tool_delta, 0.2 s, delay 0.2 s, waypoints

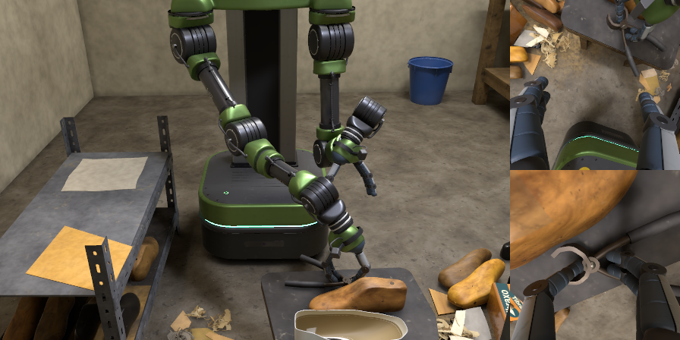R 214 838 1024, 2 99 -11, -91 6 40, 32, tips 0 -25 144, 12 24 145, -12 25 146. L 247 700 1228, 2 94 -34, -95 -8 -29, 126, tips 0 75 146, 12 -74 147, -12 -74 147. Camera 1129, -1 45 89, 100 2 0

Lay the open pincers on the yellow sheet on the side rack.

R504501469500500501483t500529487i500477492m500478492 L500500500500499500500t500500500
